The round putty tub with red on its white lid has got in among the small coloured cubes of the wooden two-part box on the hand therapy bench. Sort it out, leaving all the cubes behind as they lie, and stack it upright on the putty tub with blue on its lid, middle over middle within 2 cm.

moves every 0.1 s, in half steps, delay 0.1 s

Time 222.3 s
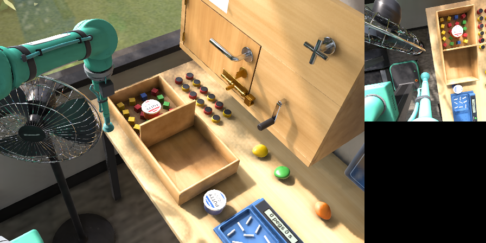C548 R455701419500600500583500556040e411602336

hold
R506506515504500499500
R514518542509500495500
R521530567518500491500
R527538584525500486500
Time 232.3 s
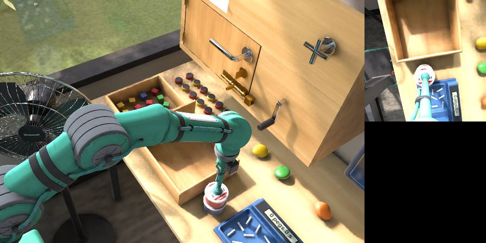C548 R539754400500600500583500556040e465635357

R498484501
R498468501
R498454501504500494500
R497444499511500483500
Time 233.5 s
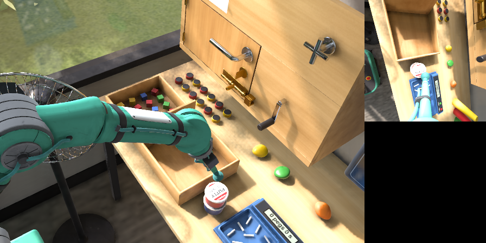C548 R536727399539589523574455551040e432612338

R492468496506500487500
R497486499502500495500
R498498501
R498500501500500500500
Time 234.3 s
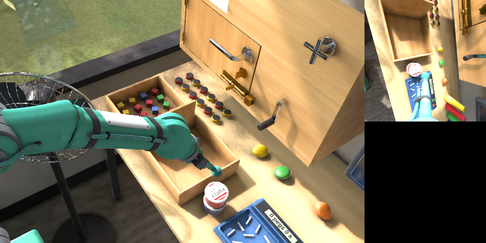C548 R535722398546585527570447548040e427610335

hold
hold
hold
hold
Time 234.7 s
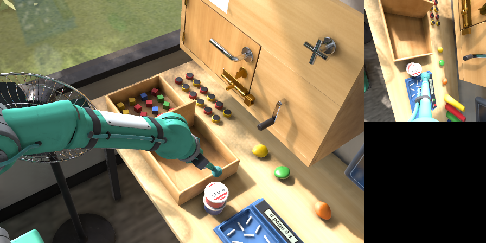C548 R535722398546585527570447548040e427610335

hold
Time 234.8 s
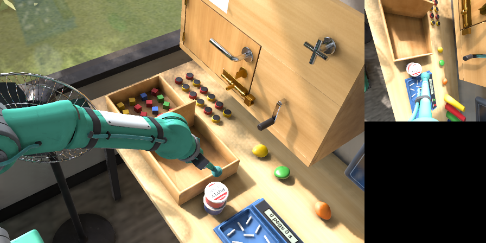C548 R535722398546585527570447548040e427610335

hold
hold
hold
hold
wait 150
done
